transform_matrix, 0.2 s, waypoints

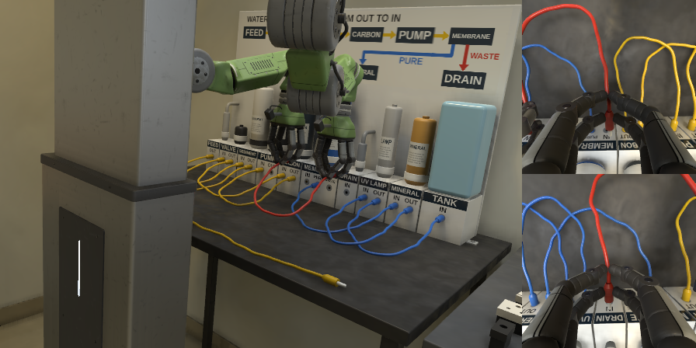R 491 -32 120, -2 0 -100, 2 100 0, 0, tips 19 -9 147, 18 7 148, -18 11 146, -18 -13 146. L 469 108 132, 0 1 -100, 4 100 1, 0, tips 19 6 147, 18 -10 148, -18 -11 146, -18 13 146. Base. Camera -514 -639 351, 75 63 -21, 65 -75 9
right matrix: -1.000 0.017 -0.016 0.491 0.017 1.000 -0.002 -0.032 0.016 -0.002 -1.000 0.120; gripper: 0.000; thumb: 0.019 -0.009 0.147; index: 0.018 0.007 0.148; middle: -0.018 0.011 0.146; ring: -0.018 -0.013 0.146
left matrix: -0.999 0.043 0.004 0.469 0.044 0.999 0.006 0.108 -0.004 0.006 -1.000 0.132; gripper: 0.000; thumb: 0.019 0.006 0.147; index: 0.018 -0.010 0.148; middle: -0.018 -0.011 0.146; ring: -0.018 0.013 0.146
base: 0.000 0.000 0.000

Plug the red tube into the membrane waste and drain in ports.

right matrix: -1.000 0.016 0.000 0.505 0.016 1.000 -0.001 -0.033 0.000 -0.001 -1.000 0.090; thumb: 0.019 0.018 0.131; index: 0.018 -0.032 0.121; middle: -0.018 -0.023 0.125; ring: -0.018 0.020 0.126
left matrix: -0.999 0.040 0.017 0.483 0.041 0.999 0.001 0.107 -0.017 0.002 -1.000 0.107; thumb: 0.019 -0.021 0.131; index: 0.018 0.028 0.123; middle: -0.018 0.022 0.125; ring: -0.018 -0.020 0.126
